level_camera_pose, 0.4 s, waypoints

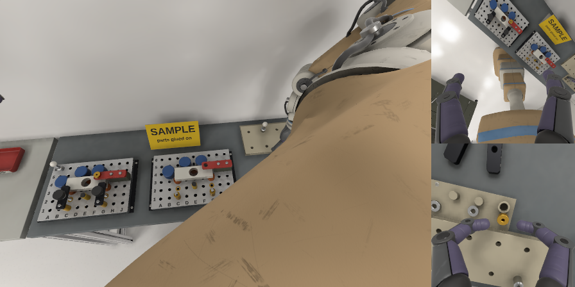R 273 682 342, 9 97 -23, -96 2 -29, 39, tips 0 -28 130, 0 28 130. L -345 197 129, 0 100 0, 66 0 75, 126, tips 0 75 146, 0 -74 147. Base. Head -49 60. Camera 723, 0 87 50, 100 0 0
R568671336509597477404502471039t500500500i500500500 L414549282500600500566500575126t500500500i500500500 B500500500 E500500

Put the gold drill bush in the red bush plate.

R568672336509597477404502472039
